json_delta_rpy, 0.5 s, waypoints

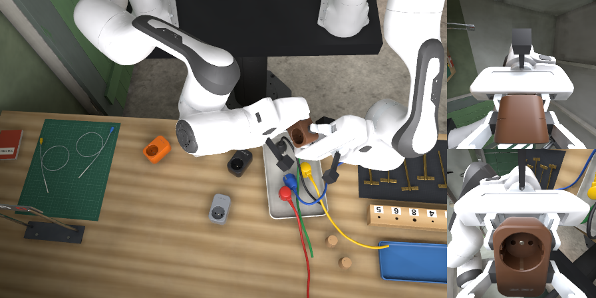R 658 132 290, -36 81 -47, 0 -50 -87, 50. L 683 157 274, 0 -87 50, 0 50 87, 49. Camera 1069 50 1083, -39 -10 -92, -4 100 -9

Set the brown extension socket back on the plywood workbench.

{"right": {"position": {"x": -0.1, "y": 0.8, "z": 1.1}, "rotation": {"roll": 0.3, "pitch": -0.1, "yaw": 0.0}, "grip": 0.50}, "left": {"position": {"x": 0.0, "y": -1.0, "z": -1.0}, "rotation": {"roll": -0.1, "pitch": -0.1, "yaw": 0.0}, "grip": 0.97}}
